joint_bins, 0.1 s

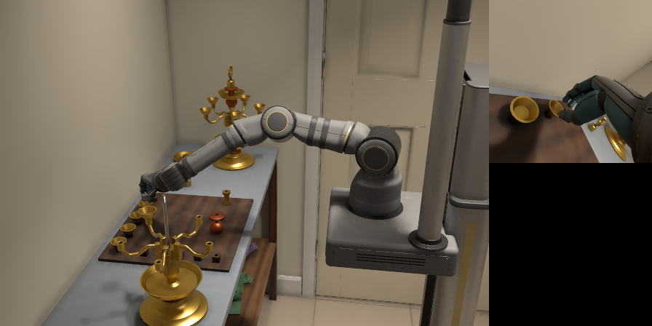R joints 10 73 31 55 -108 56 109, 717 -67 77, 28 -29 -92, 63 -67 40, 14, tips 12 26 104, 20 52 105, 5 52 105. Torso joints 491. Base. Camera 146 1336 857, 17 -89 -42, -98 -18 -2

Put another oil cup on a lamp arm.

123 134 121 125 118 132 141 45 128 128 128 128 128 128 128 128 128 128 128 128 128
